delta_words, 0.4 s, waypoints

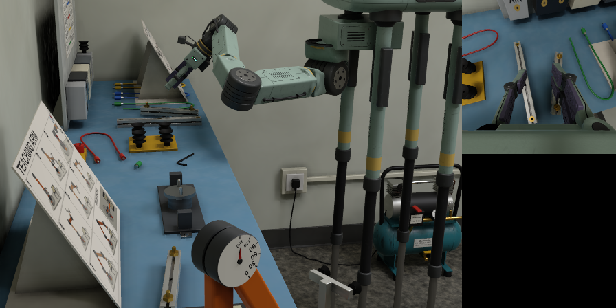R -190 467 2142, -68 72 8, 11 -1 99, 46. Base. Camera 1452, 0 32 95, 100 -1 0

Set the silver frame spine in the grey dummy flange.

R left 34 down 24 near 42 ccw 13 tipleft 6 B500500500
